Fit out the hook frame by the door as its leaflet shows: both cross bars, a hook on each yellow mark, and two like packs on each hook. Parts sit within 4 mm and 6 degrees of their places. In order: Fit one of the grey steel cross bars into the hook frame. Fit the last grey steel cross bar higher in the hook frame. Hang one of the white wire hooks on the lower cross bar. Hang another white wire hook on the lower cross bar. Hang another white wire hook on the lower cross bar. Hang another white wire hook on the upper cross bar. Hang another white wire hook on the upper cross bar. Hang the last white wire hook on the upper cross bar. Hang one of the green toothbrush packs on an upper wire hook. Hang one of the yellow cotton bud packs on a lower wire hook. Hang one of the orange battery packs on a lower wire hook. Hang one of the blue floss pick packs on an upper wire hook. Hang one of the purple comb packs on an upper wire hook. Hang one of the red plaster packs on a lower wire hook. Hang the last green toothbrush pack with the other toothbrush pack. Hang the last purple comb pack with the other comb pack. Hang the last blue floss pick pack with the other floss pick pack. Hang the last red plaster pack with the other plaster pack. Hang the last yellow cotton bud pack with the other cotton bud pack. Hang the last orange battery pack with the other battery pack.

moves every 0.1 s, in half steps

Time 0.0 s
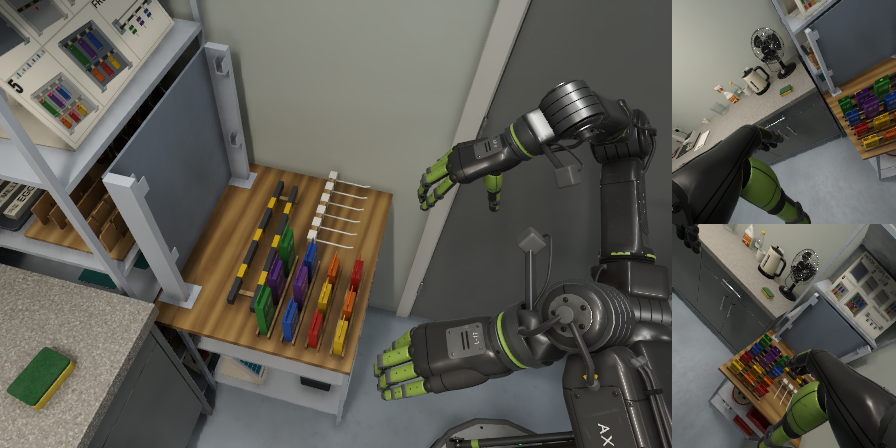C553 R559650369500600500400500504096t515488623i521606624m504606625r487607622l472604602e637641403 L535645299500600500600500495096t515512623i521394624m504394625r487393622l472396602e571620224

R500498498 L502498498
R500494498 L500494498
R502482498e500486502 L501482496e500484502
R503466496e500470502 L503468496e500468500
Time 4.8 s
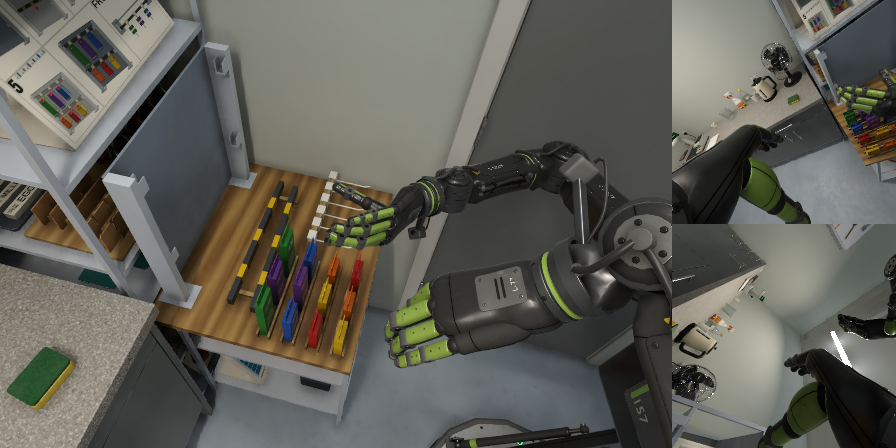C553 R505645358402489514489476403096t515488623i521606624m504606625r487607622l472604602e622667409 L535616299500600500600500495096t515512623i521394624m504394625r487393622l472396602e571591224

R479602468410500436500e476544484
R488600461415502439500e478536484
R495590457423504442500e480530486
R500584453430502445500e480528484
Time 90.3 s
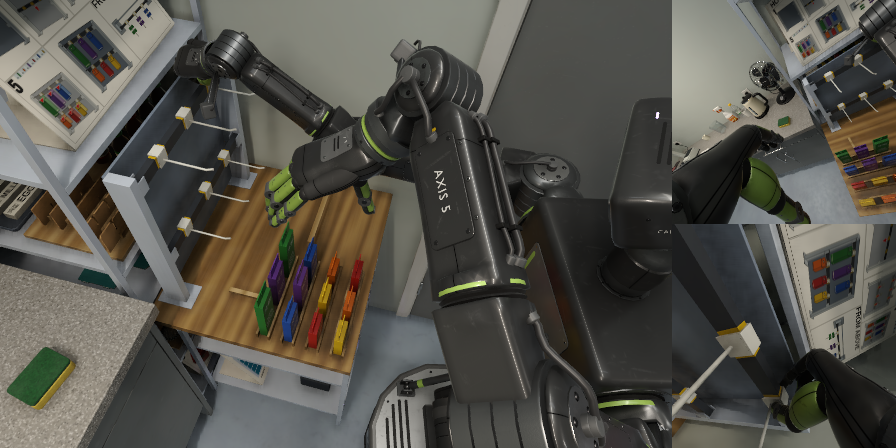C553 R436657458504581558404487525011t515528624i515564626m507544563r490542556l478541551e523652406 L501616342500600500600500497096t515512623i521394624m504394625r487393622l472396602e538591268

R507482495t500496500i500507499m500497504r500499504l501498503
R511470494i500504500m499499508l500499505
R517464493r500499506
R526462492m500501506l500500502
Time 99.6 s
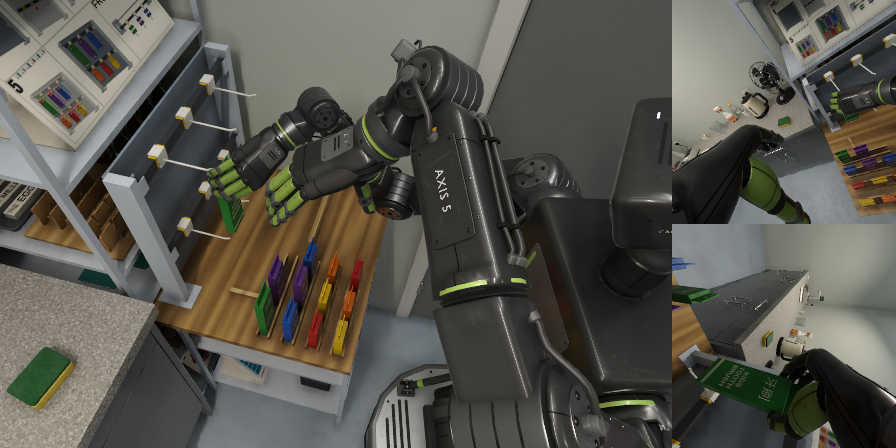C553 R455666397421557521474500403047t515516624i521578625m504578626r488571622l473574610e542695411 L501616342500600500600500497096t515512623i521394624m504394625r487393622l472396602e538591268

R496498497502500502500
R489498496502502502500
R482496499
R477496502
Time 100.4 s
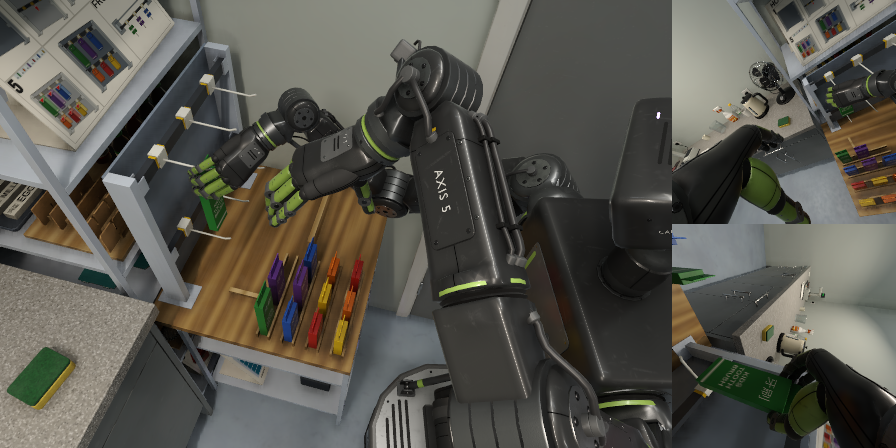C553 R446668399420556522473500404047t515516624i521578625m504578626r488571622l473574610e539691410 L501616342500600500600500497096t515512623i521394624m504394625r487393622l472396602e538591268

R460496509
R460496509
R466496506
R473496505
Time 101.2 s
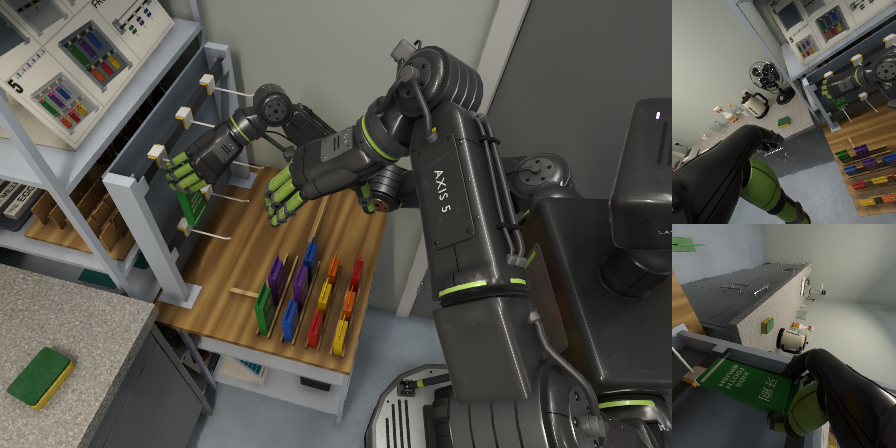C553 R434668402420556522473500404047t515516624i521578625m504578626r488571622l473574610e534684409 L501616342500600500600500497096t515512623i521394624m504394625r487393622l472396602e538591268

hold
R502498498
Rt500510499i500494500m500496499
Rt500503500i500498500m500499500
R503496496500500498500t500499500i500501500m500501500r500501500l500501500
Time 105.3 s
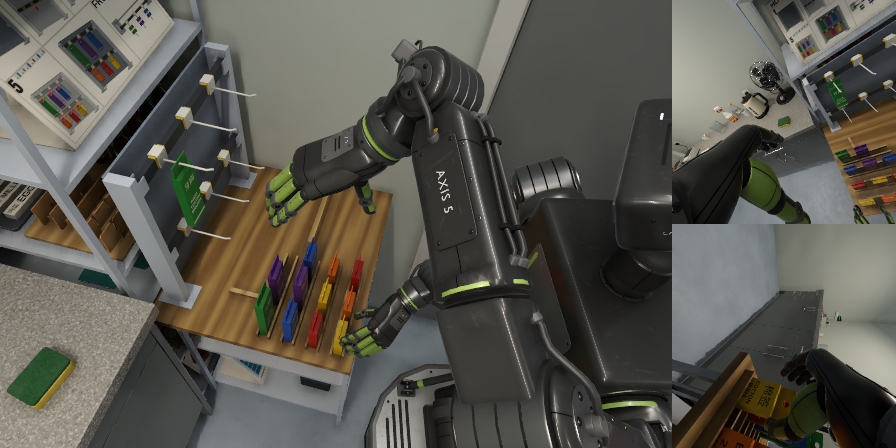C553 R519739351426563521473500404062t515508624i521585626m504585626r488586622l472587610e628720392 L501616342500600500600500497096t515512623i521394624m504394625r487393622l472396602e538591269

R479516506500502498500
R476520508
R479518506
R483512503t500505500i500495500m500495500r500494500l500496499
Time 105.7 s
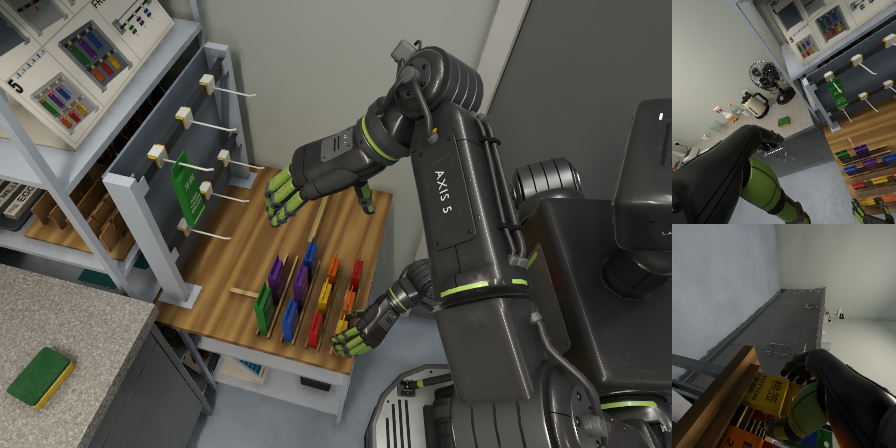C553 R514743352426564521473500404062t515508624i521585626m504585626r487586622l472587610e623721394 L501616342500600500600500497096t515512623i521394624m504394625r487393622l472396602e538591269

R494506501i500490500r500490500l500491499
Rt500505500i500496500m500495500r500495500
R502498498t500504500i500495500m500494500r500495500l500496500
Rt500499500i500499500
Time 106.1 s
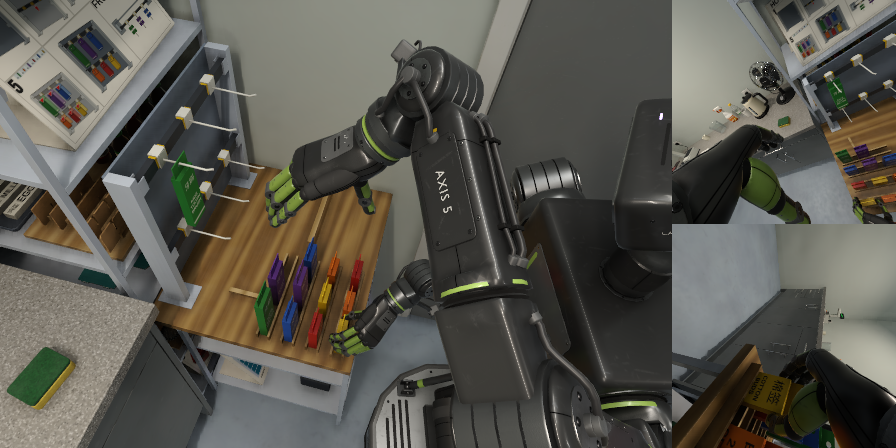C553 R514744353426564521473500404050t515513625i521578626m504578626r488577622l473578609e622722394 L501616342500600500600500497096t515512623i521394624m504394625r487393622l472396602e538591269

Rt500505499i500495499m500499499r500495500l500497500
Rt501513499i500493499m500499499
Rt501519498i500491499m500498499
R502496498t501517498
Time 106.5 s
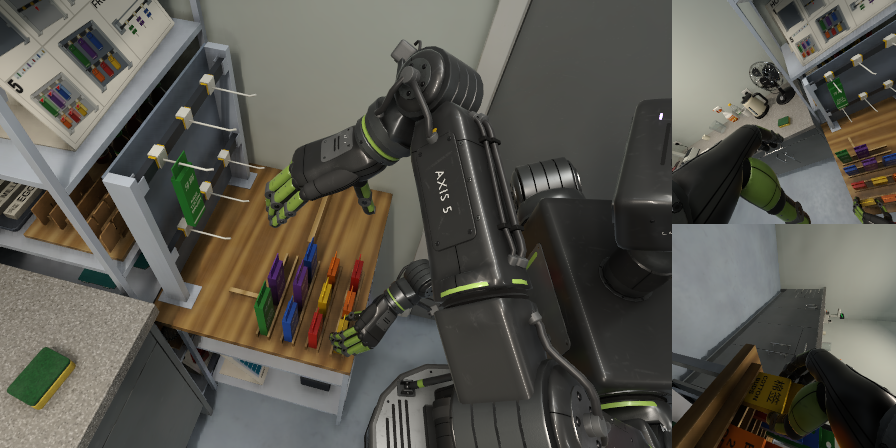C553 R514744353426564521473500404047t515516624i521577626m504578625r488573622l472575609e622722394 L501616342500600500600500497096t515512623i521394624m504394625r487393622l472396602e538591269

R502488498t501517497i500488498m500494499r500497500l500497500
R500476498i499487498m500493499
R498456500
R497438504t501515498
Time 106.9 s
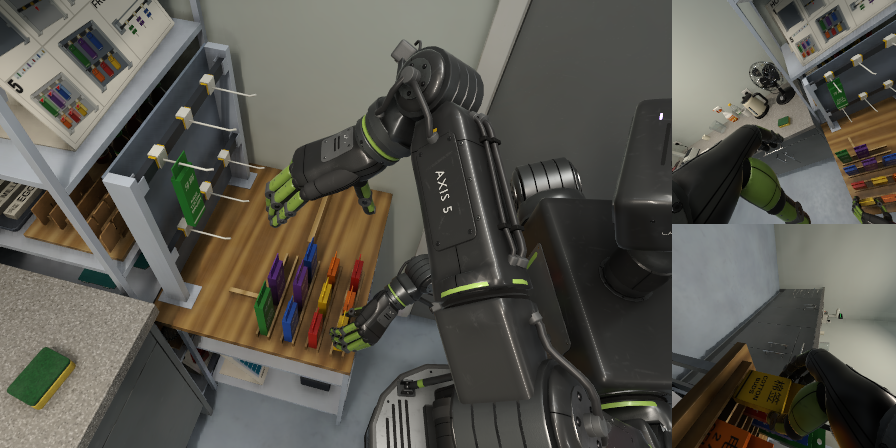C553 R513737353426564521473500404047t515516624i521577625m504578625r488571622l472573609e621722394 L501616342500600500600500497096t515512623i521394624m504394625r487393622l472396602e538591269

R490424508t501515498i500489498m500495499
R479414517t501514498e442512504
R468410523t500513498i500490499e420512506
R460406530t500512498i500491499m500496499e402510513
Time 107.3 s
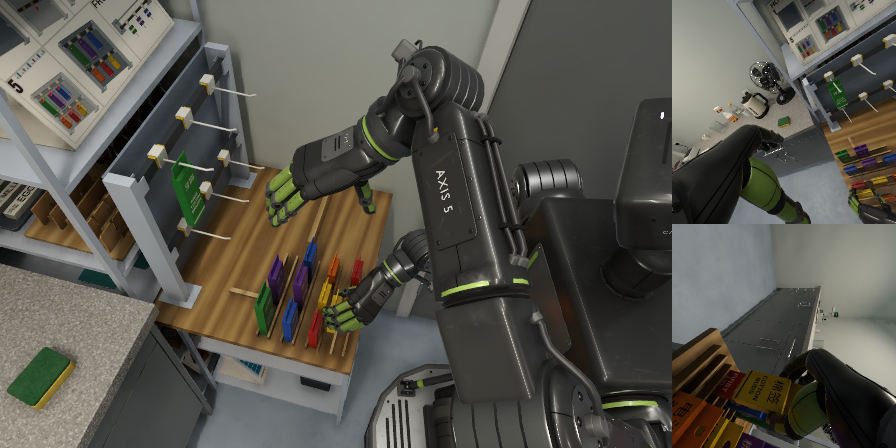C553 R508719357426564521473500404047t515515624i521577626m504577625r488571622l472573609e609724395 L501616342500600500600500497096t515512623i521394624m504394625r487393622l472396602e538591269

R459412539e398502525
R461420552t501512499e406492536
R464440567t501511499i500492499e431482549
R467452584e453476559
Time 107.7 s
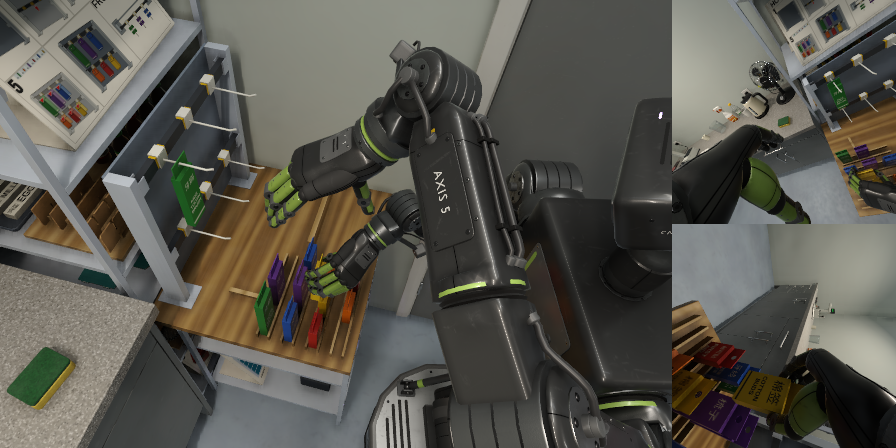C553 R500704369426564521473500404047t515515624i521576626m504577625r488571622l472573609e590723403 L500616342500600500600500497096t515512623i521394624m504394625r487393622l472396602e538591268

R470462592e471474560
R469468598e480472559
R471482598e493474552
R473494599e505478543
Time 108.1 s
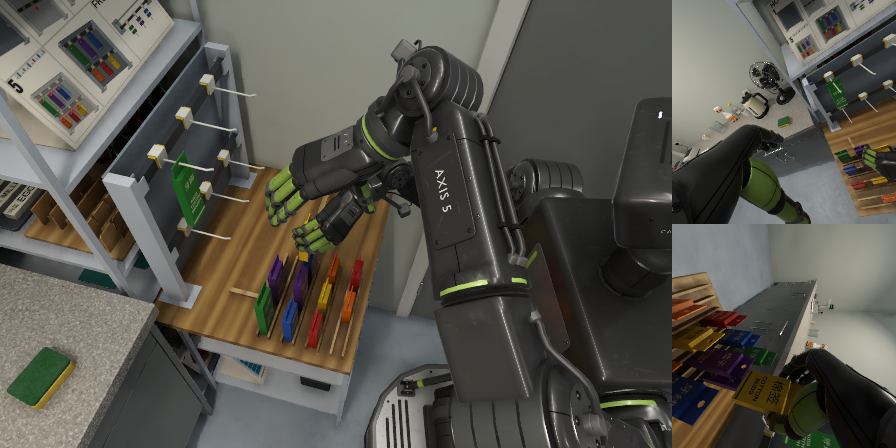C553 R493699391426564520473500404047t515515624i521576626m504577625r488571622l472573609e585717415 L501616342500600500600500497096t515512623i521394624m504394625r487393622l472396602e538591268

R477512596e517484533
R481524596e520488528
R481532598e518488523
R479536598e511488520
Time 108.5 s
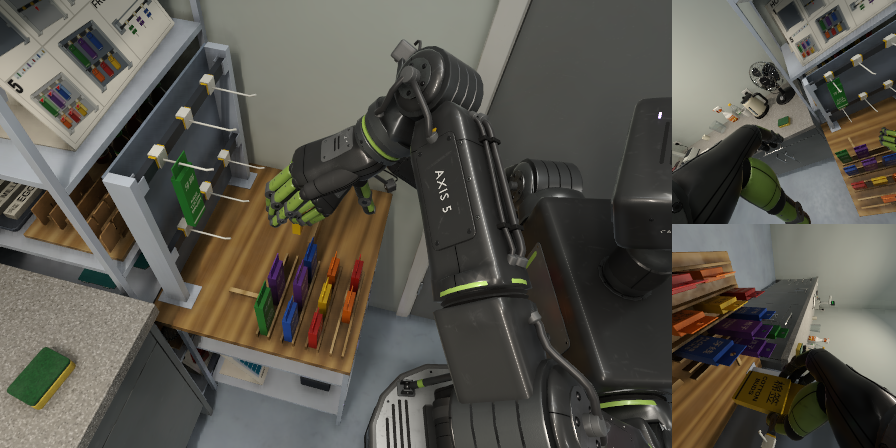C553 R489704410426564520473500404047t515515624i521576626m504577625r488571622l472573609e589713422 L501616342500600500600500497096t515512623i521394624m504394625r487393622l472396602e538591268

R477540596e501488518
R474542593e491488517
R470540590
R468542588
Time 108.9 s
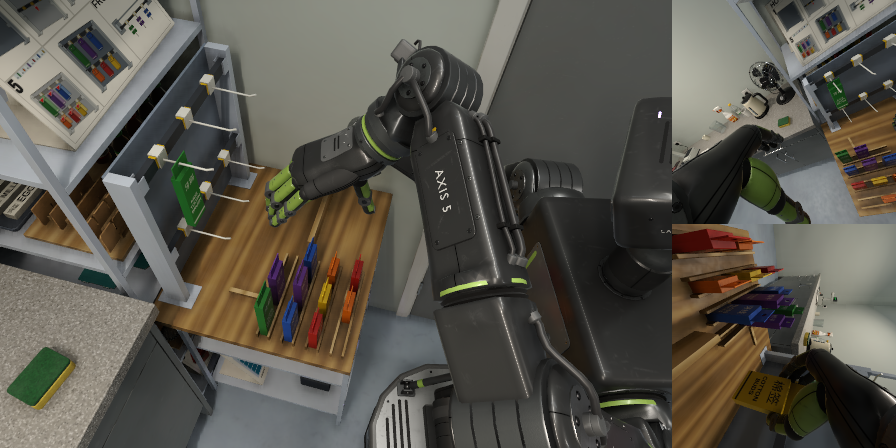C553 R483713430426564520473500404047t515515624i521576626m504577625r488571622l472573609e587710425 L501616342500600500600500497096t515512623i521394624m504394625r487393622l472396602e538591268

R467544586
R466540581
R464530569
R464520553
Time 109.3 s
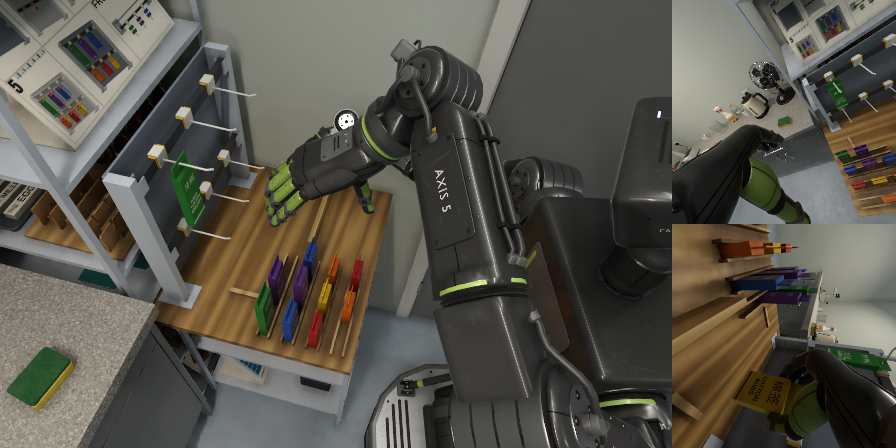C553 R474723450426564520473500404047t515515624i521576626m504577625r488571622l472573609e578705429 L501616343500600500600500497096t515512623i521394624m504394625r487393622l472396602e538591268

R471508529
R480500513
R492498501
hold
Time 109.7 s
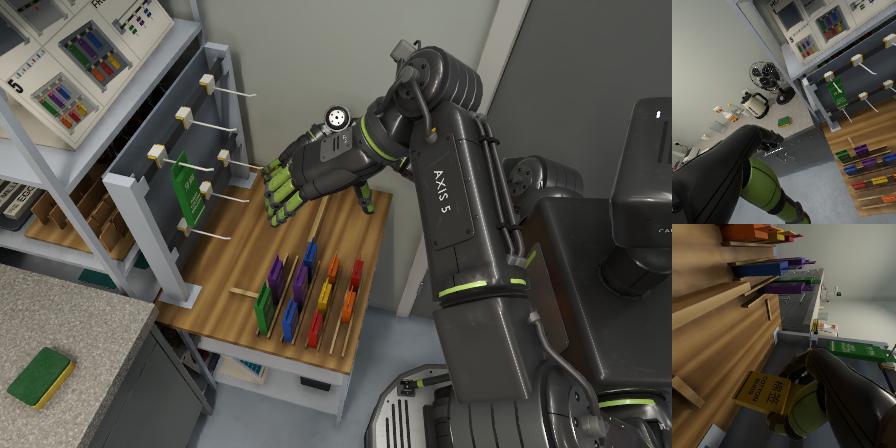C553 R470724453426564521473500404047t515515624i521576626m504577625r488571622l472573609e572702430 L500616342500600500600500497096t515512623i521394624m504394625r487393622l472396602e538591268

R503496496
hold
R498496498
R492494497500502500500
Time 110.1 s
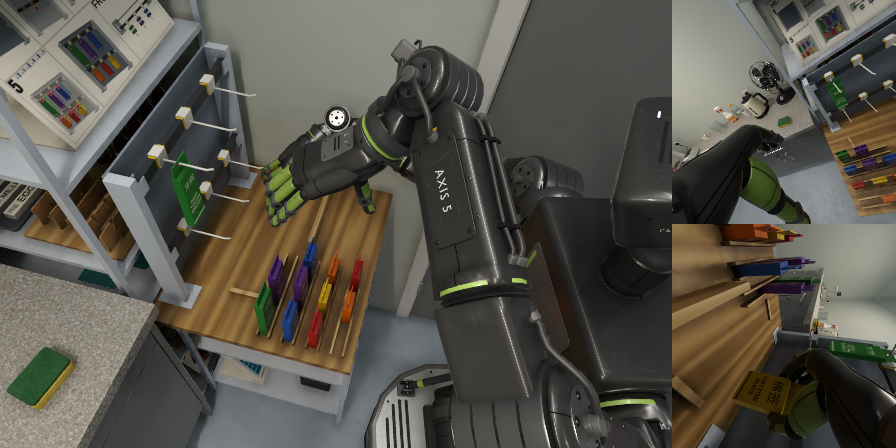C553 R469724453426564521473500404047t515515624i521576626m504577625r488571622l472573609e572702430 L501616342500600500600500497096t515512623i521394624m504394625r487393622l472396602e538591268

R485494495498502498500
R480494497
R477496502i499492499m501497500
R475502506
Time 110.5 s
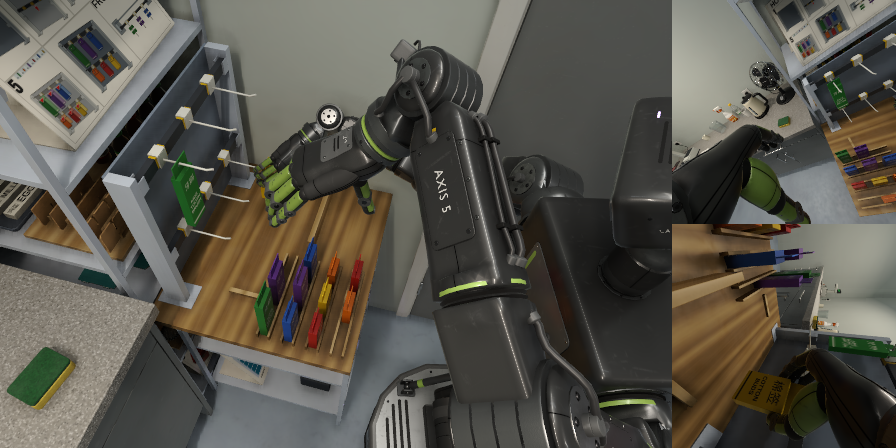C553 R464723453427565521472500404047t515515624i521576626m504577626r488571622l472573609e568700430 L501616342500600500600500497096t515512623i521394624m504394625r487393622l472396602e538591268

R471506505
R466504506
R464498508
R460496509500502500500m500497499
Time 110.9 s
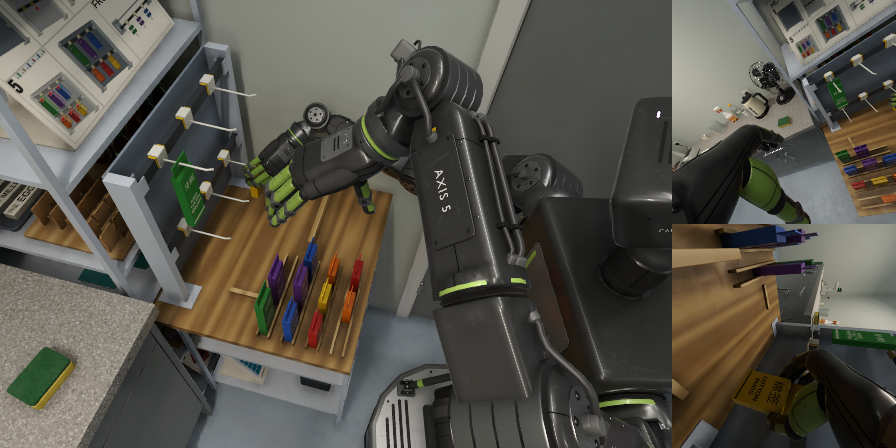C553 R457725455427565521472500404047t515515624i521576626m505577626r488571622l472573609e559695429 L501616342500600500600500497096t515512623i521394624m504394625r487393622l472396602e538591268

R460496509t501511499
R466494508
R475494504
R486498502
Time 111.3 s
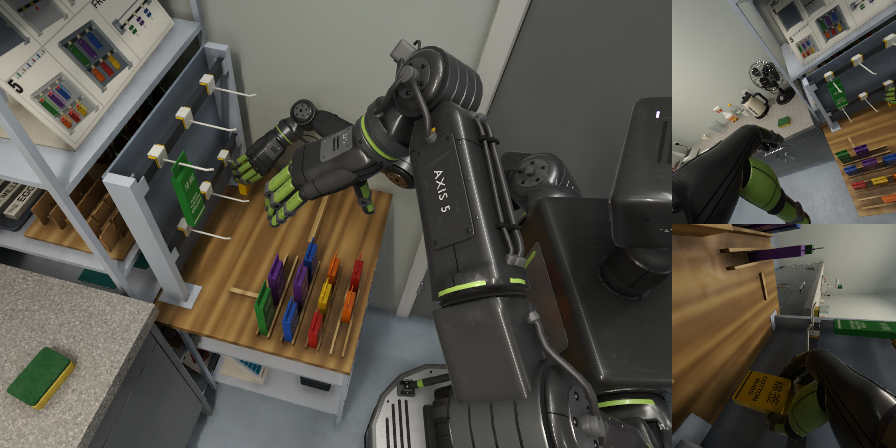C553 R449725457427565521472499404047t515515624i521576626m504577625r488571622l472573609e549687428 L500616342500600500600500497096t515512623i521394624m504394625r487393622l472396602e538591268

R492500501
R496498499
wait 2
R505496497
hold
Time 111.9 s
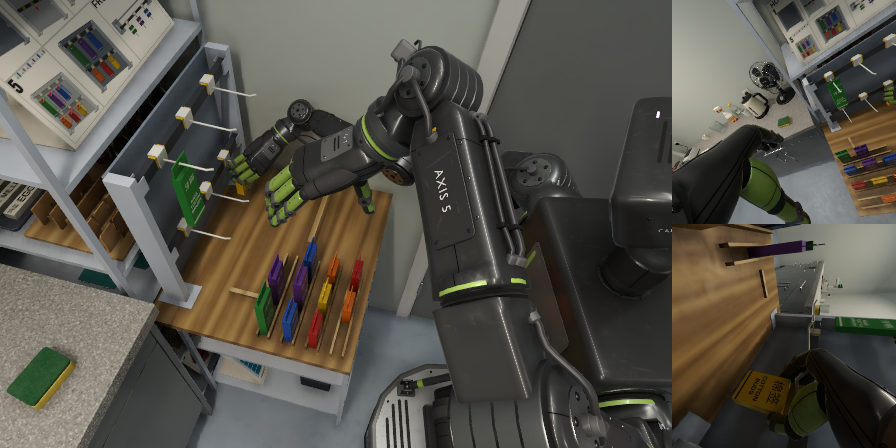C553 R448725457427565521472500404047t515515624i521576626m504577625r488571622l472573609e547684427 L501616342500600500600500497096t515512623i521394624m504394625r487393622l472396602e538591268

R505498497
R507498495t501509499i500494499m500498500
R507498495500500498500t500503500i500498500m500499500
Rt500499500i500501500m500501500r500501500l500501500
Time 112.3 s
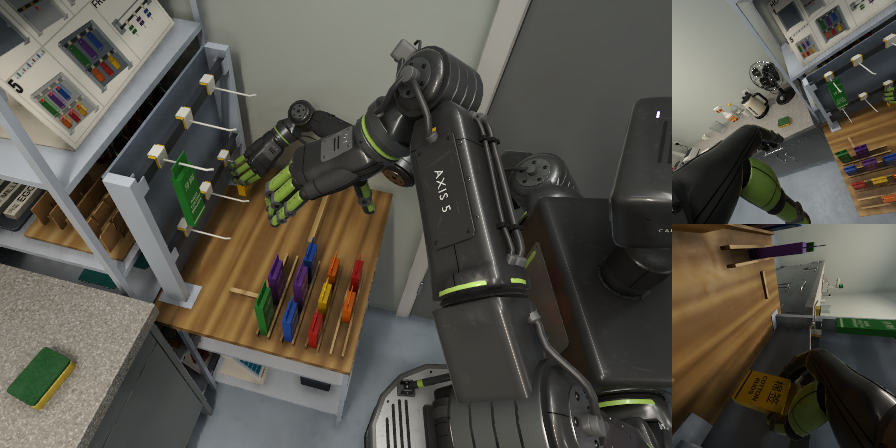C553 R448726457428566521472500404049t515514625i521577626m504578626r488571622l472573609e547685427 L501616342500600500600500497096t515512623i521394624m504394625r487393622l472396602e538591268

Rt500497500i500503500m500503500r500504500l500504500
R505494497t500495500i500505500m500505500r500506500l500506500
R509490495500500502500t500493500i500509500m500507500r500514500l500514500
R517484493t500496500i500506500m500505500
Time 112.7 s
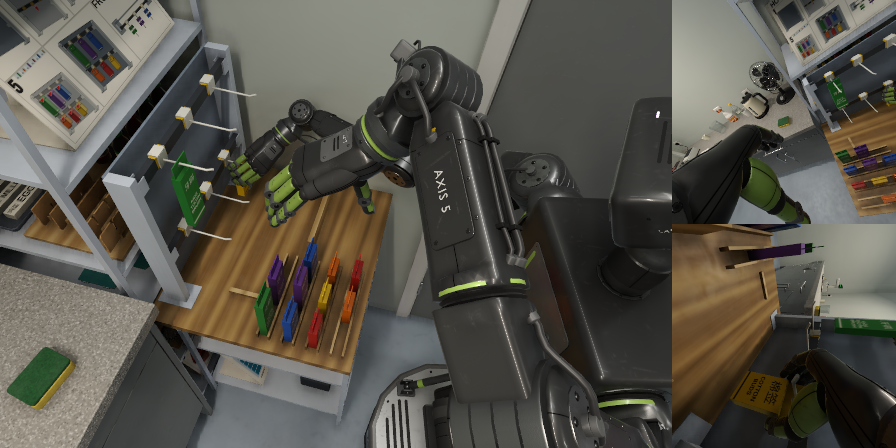C553 R449725457427565521472499404061t515508625i521584626m504584626r487581622l472583609e548685428 L500616342500600500600500497096t515512623i521394624m504394625r487393622l472396602e538591268

R533476487t500499500i500503500
R548472480
R569472467t500501500
R584474458
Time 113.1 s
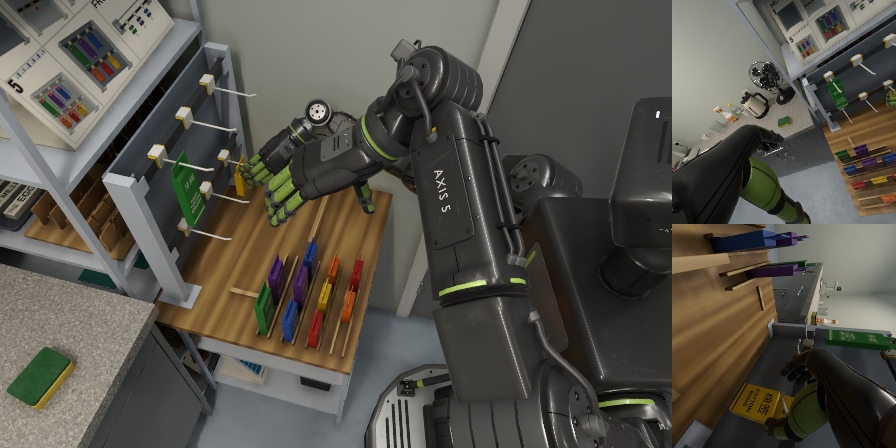C553 R461720452427565521471500404062t515508624i521585626m504585626r487586622l472588609e561696429 L501616342500600500600500497096t515512623i521394624m504394625r487393622l472396602e538591268

R594480447
R594484439
R593488433e592546484
R591490431500498502500e585540476
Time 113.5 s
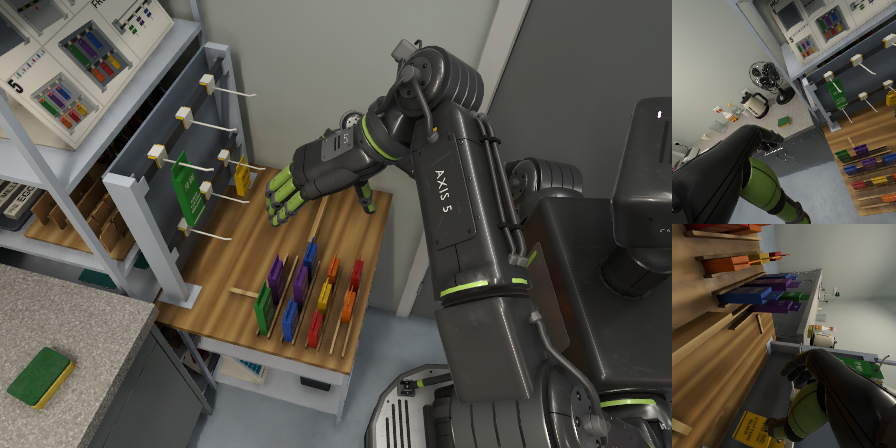C553 R481717439427565521472500404062t515508624i521585626m504585626r487586622l472588609e583707429 L501616342500600500600500497096t515512623i521394624m504394625r487393622l472396602e538591268

R589490430e584534474
R587490430e582528472
R587494430e581524465
R586496428e580520459
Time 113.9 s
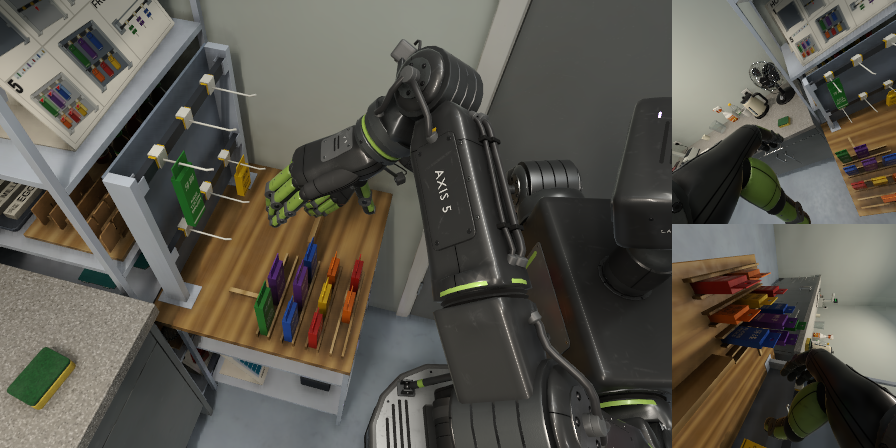C553 R500715424427565521472500404062t515508624i521585626m504585626r487586622l472588609e601714422 L501616342500600500600500497096t515512623i521394624m504394625r487393622l472396602e538591268

R584500425e579518453
R582504423e580516447
R575508420500498502500e577512440
R569514417e575508432
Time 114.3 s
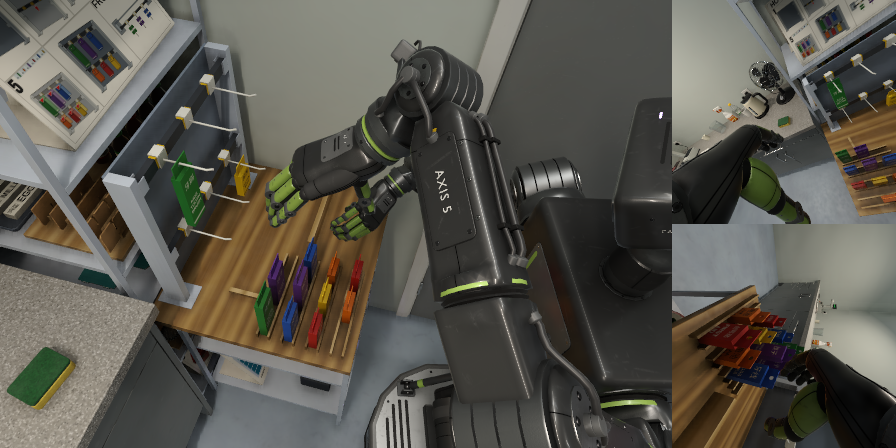C553 R516717408426564521473500404062t515508624i521585626m504585626r487586622l472588609e619717410 L501616342500600500600500497096t515512623i521394624m504394625r487393622l472396602e538591268

R556528412e568506425
R542540408e562500424
R531546404e564484448
R527550403500498500500e563472476
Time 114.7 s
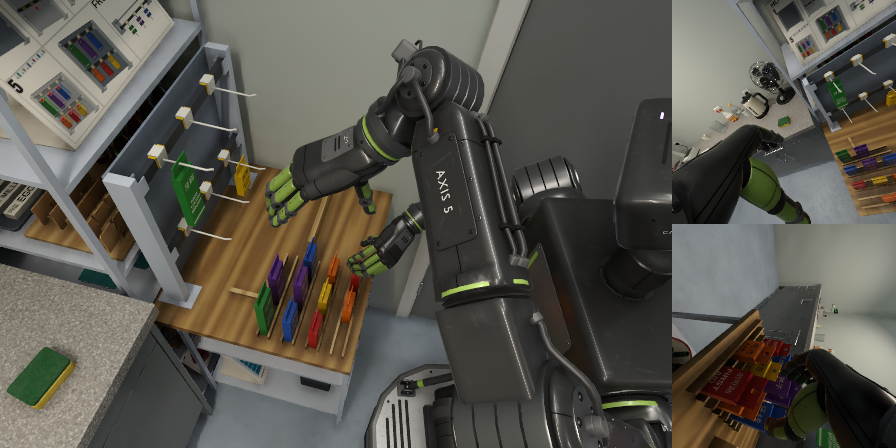C553 R525726388426564521472500404062t515508624i521585626m504585626r487586622l472588609e633716396 L501616342500600500600500497096t515512623i521394624m504394625r487393622l472396602e538591268

R527552405e556468495
R523552413500498502500e541476499
R510548433e519490493
R496542455e499502496
